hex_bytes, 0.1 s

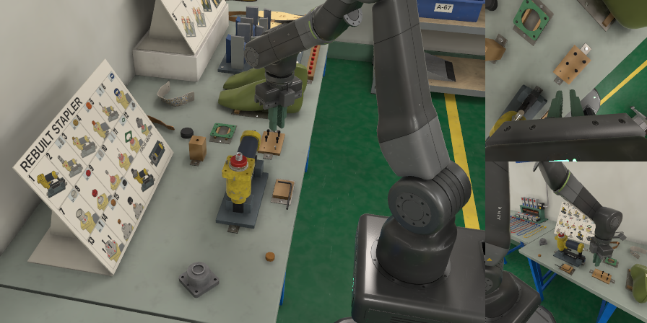R 92 775 1126, 0 100 -1, 84 1 54, 14. Base. Camera 1673, 0 62 78, 100 -1 0

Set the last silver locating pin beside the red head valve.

80B81889A800800800E07800800800
